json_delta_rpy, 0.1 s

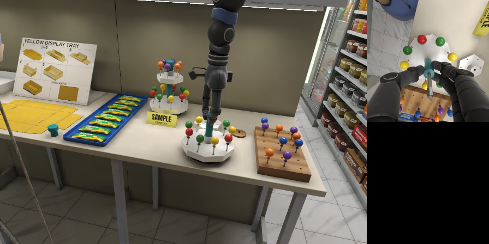R 303 -677 114, 0 0 -100, 99 -14 0, 13, tips 0 -19 176, 15 17 177, -15 17 177. Base. Camera -384 -432 464, 87 -19 -46, -19 -98 5

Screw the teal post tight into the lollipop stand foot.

{"arm": {"position": {"x": 0.5, "y": 0.5, "z": 0.0}, "rotation": {"roll": 0.1, "pitch": 0.0, "yaw": -9.1}, "grip": 0.00}}
